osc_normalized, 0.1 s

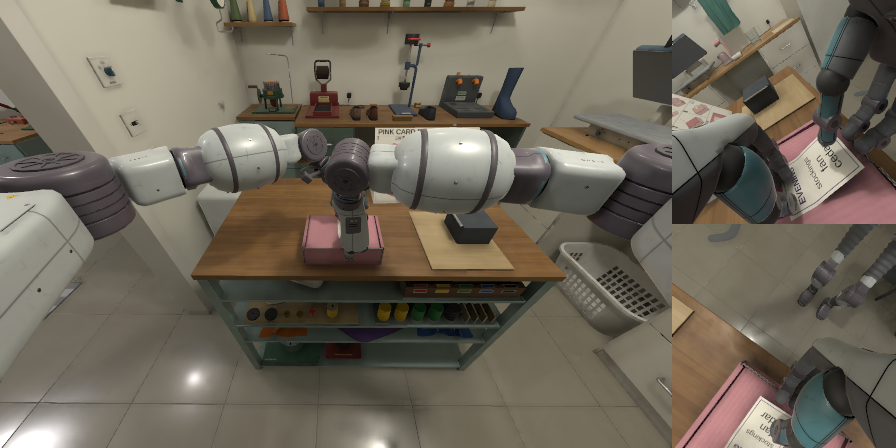R 693 -47 938, 70 2 -71, -71 -4 -70, 23, tips 21 37 153, 30 79 154, 6 82 155. L 801 -40 915, 0 0 -100, -2 100 0, 16, tips 22 -40 153, 30 -76 155, 6 -78 155. Base. Head 0 40. Camera 229 -1 1364, 77 0 -64, 0 -100 0

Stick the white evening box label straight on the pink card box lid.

[0.082, 0.028, 0.013, 0.007, 0.065, -0.019, 0.72, 0.000, 0.000, 0.000, 0.000, -0.007, 0.000, 0.000, 0.000, 0.000, 0.000, 0.000, 0.000, 0.000, 0.000, 0.000, 0.66, 0.000, 0.000, 0.000, 0.000, 0.000, 0.000, 0.000, 0.000, 0.000, 0.000, 0.000, 0.000, 0.000, 0.000]
